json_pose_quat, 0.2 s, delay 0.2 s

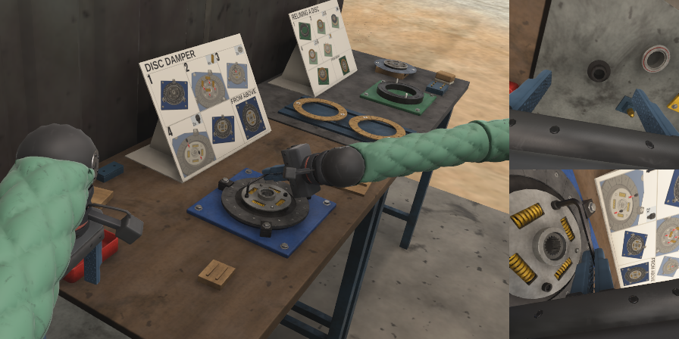R 658 -570 76, 81 -32 -49, 46 -17 87, 4. L 754 71 176, 0 0 -100, 0 100 0, 110. Camera 405 534 707, 22 -85 -48, -94 -32 12
{"right": {"position": [0.658, -0.570, 0.076], "rotation": [0.421, 0.711, 0.487, 0.281], "gripper": 0.004}, "left": {"position": [0.754, 0.071, 0.176], "rotation": [0.001, 0.000, -1.000, -0.001], "gripper": 0.110}}

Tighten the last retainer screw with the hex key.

{"right": {"position": [0.640, -0.558, 0.074], "rotation": [0.446, 0.769, 0.397, 0.231], "gripper": 0.000}}
